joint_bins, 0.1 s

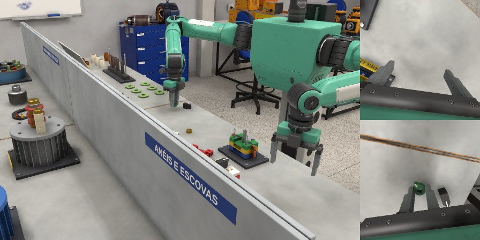R joints 106 73 -122 125 -96 74 131, 442 -365 35, 1 0 -100, -98 -18 -1, 23. L joints 106 55 -115 91 -81 78 -134, 627 383 104, 0 0 -100, -23 97 0, 110. Torso joints 565. Base. Camera 1447 793 622, -61 -68 -40, -74 67 1

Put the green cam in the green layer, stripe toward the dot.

129 116 131 129 132 128 118 0 128 128 128 128 128 128 128 255 129 128 128 128
